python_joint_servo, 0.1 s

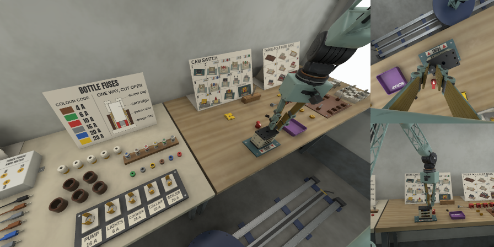R joints 2 20 120 0 40 165, 628 -21 126, 0 0 -100, -23 97 0, 23. Torso joints 22. Base. Camera 55 238 602, 65 24 -72, 35 -94 0
arm.servo_j([0.033, 0.346, 2.100, -0.005, 0.697, 2.878])
arm.gripper.move(0.023)
torso.move(0.022)
base.move(0.000, 0.000, 0.000)

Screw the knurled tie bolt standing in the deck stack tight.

arm.servo_j([0.033, 0.345, 2.101, -0.005, 0.695, 2.636])
arm.gripper.move(0.038)
